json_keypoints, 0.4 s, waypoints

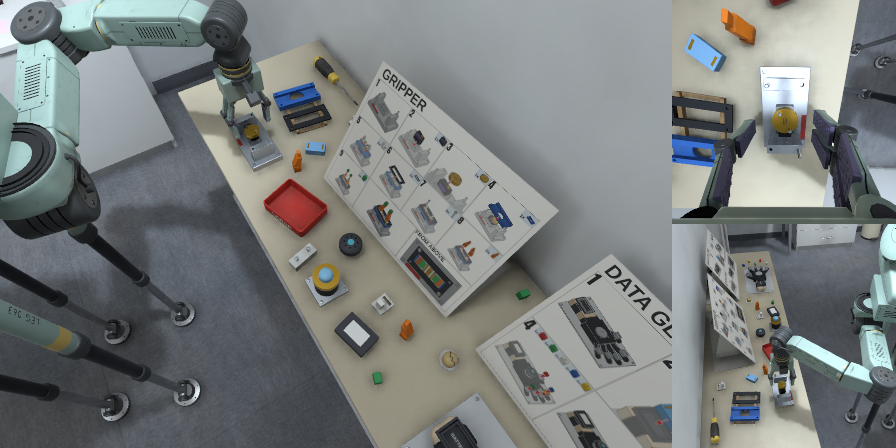R 556 242 87, 0 0 -100, -95 -30 0, 71. Base. Camera 593 -457 784, 12 48 -87, 97 -23 0
{"arm": {"points": [555.2, 242.1, 206.8, 599.1, 256.1, 86.9, 511.9, 228.6, 86.6]}, "base": [0.0, 0.0, 0.000]}

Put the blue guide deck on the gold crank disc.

{"arm": {"points": [592.4, 278.8, 227.5, 627.5, 309.0, 107.8, 557.8, 249.8, 107.3]}}
